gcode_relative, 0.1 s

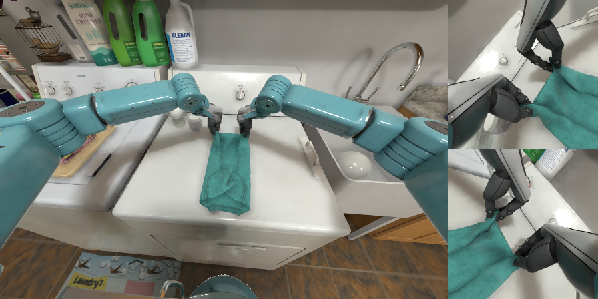R 602 -33 989, 0 0 -100, 93 37 0, 1, tips 15 35 125, 22 50 126, 8 52 127. L 602 81 989, 1 0 -100, -93 37 -1, 0, tips 15 -36 125, 22 -50 126, 3 -49 126. Base. Camera 152 7 1355, 69 6 -72, 8 -100 0

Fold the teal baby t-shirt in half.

T1 G91 G1 X-7.9 Y0.7 Z6.6 A0.2 B-0.5 C-0.1 S0.0
T2 G91 G1 X-7.8 Y0.1 Z6.9 A-0.7 B-1.1 C0.0 S0.0
